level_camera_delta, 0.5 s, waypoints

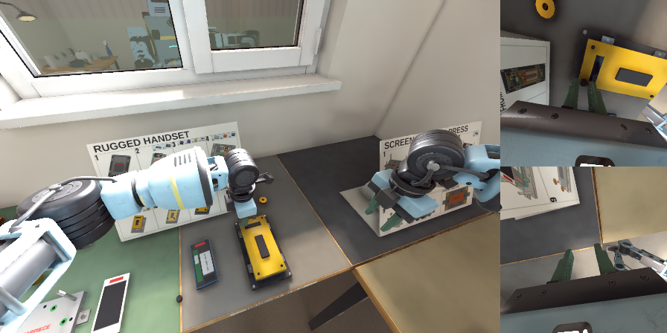R 329 401 256, 0 100 1, 31 1 -95, 40. L -23 480 303, -1 100 -1, 30 0 -95, 17. Base. Head -3 41. Camera 537, 0 66 75, 100 0 0

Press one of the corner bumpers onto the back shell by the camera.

R500500500500500500500 L500505500500500500503 B500500500
